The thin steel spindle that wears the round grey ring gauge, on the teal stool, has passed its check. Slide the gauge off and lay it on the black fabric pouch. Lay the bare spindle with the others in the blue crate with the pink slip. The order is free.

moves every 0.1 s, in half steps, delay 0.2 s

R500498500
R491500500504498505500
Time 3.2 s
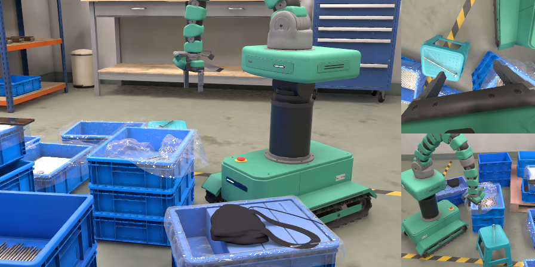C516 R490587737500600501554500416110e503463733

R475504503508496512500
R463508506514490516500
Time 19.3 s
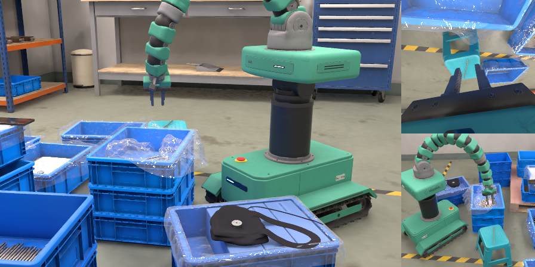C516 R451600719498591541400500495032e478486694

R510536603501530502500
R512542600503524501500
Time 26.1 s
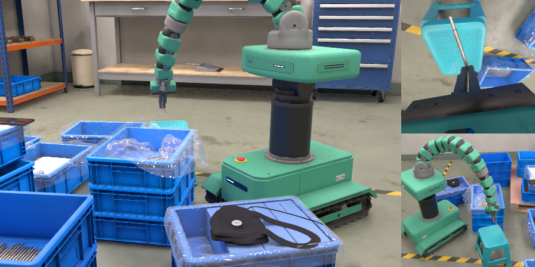C516 R451609751488593534406500466005e483493718

R488464455498460501500
R487468453498460501500
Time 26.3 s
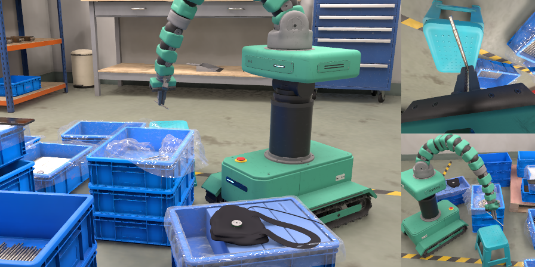C516 R450604747483593531412500453005e487489719

R488472449497460499500
R489478448497460499500
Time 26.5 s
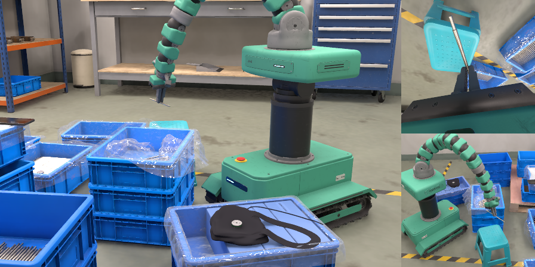C516 R449601742479593529419500441005e490486719

R488482449498460501500
R489484446498460501500
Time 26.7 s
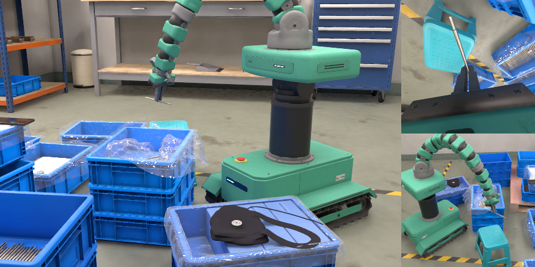C516 R448599737476594525429501430005e491484719

R490488443498460501500
R488490444498460501500
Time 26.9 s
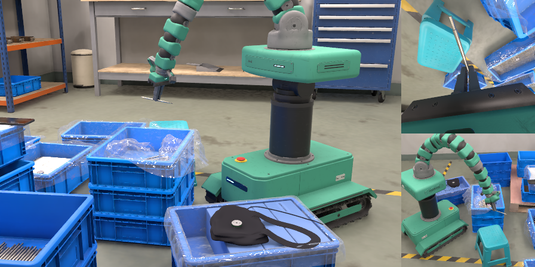C516 R447598731472594521440500420005e493482719

R490494445498462501500
R492496444500460500500
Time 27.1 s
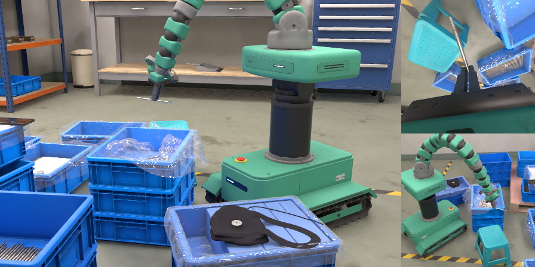C516 R445597725469594517452500412005e492481719

R491498442500460500500
R490498443498460501500
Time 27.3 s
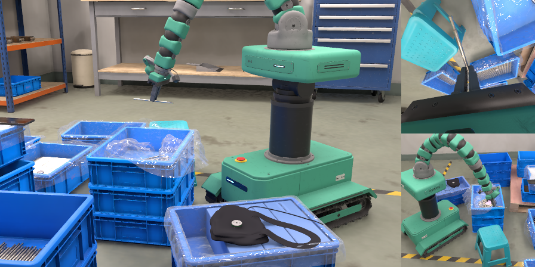C516 R444597719467593513465500406005e492481717

R490498443498460501500
R490496445498460501500
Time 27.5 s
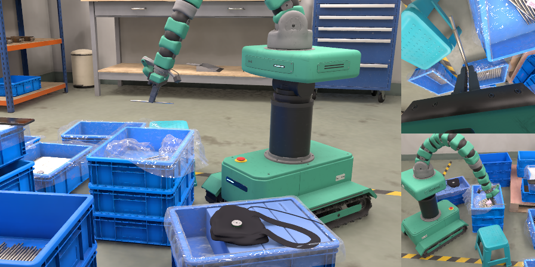C516 R443597713466594508479500402005e490480716

R490498445500460500500
R492498444498462501500
